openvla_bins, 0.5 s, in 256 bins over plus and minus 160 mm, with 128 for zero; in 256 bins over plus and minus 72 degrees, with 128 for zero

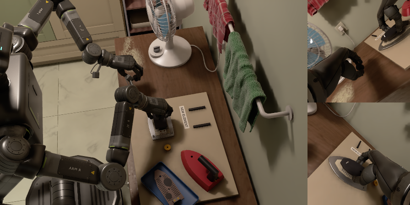R 21 52 1536, 11 58 80, 98 -21 2, 45, tips 16 16 124, 24 76 125, 7 76 126, -10 43 56, -22 42 51. L -82 -111 1643, 43 53 73, -90 22 37, 20, tips 15 -29 124, 23 -62 126, 6 -65 126, -10 -41 64, -21 -39 58. Camera 1343, -6 -58 -82

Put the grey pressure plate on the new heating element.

129 135 138 128 128 128 81 128 128 128 128 128 128 128 128 128 128 128 128 128 128 128 128 128 128 128 128 128 44 128 128 128 128 128 128 128 128 128 128 128 128 128 128 128
